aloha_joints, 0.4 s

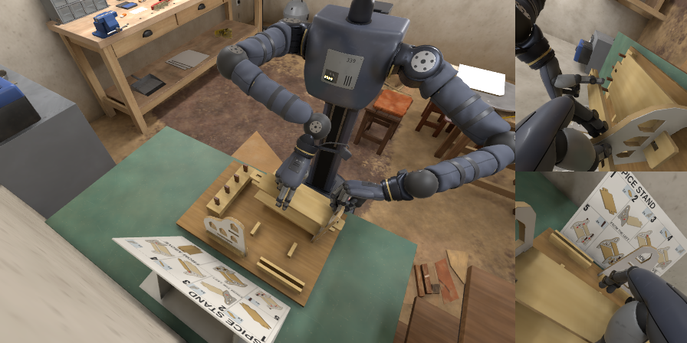R joints 98 8 -107 96 59 -81 97, 541 37 989, 0 -8 -100, 100 -6 1, 90, tips 14 -6 124, 23 99 126, 6 99 125, -10 41 64, -21 38 58. L joints 44 64 -53 110 108 -41 -78, 514 183 983, 48 -26 -84, 6 96 -26, 2, tips 15 -38 124, 24 -56 125, 7 -56 125, -10 -42 57, -21 -38 54. Torso joints 724. Base. Camera 980 189 1653, -54 -33 -77, -51 86 -1
[0.774, 1.124, -0.917, 1.920, 1.885, -0.720, -1.355, 0.02, 0.015, -0.038, 0.124, 0.024, -0.056, 0.125, 0.007, -0.056, 0.125, -0.010, -0.042, 0.057, -0.021, -0.038, 0.054, 1.709, 0.141, -1.859, 1.680, 1.021, -1.409, 1.685, 0.94, 0.014, -0.006, 0.124, 0.023, 0.099, 0.126, 0.006, 0.099, 0.125, -0.010, 0.041, 0.064, -0.021, 0.038, 0.058, 0.724, 0.000, 0.000, 0.000]

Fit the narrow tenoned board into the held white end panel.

[0.771, 1.120, -0.919, 1.912, 1.886, -0.723, -1.362, 0.00, 0.020, -0.077, 0.102, 0.019, -0.035, 0.116, 0.005, -0.039, 0.115, -0.011, -0.042, 0.057, -0.020, -0.038, 0.054, 1.714, 0.140, -1.852, 1.674, 1.030, -1.413, 1.676, 0.93, 0.015, -0.006, 0.124, 0.023, 0.098, 0.126, 0.006, 0.099, 0.125, -0.010, 0.040, 0.066, -0.021, 0.039, 0.059, 0.723, 0.000, 0.000, 0.000]
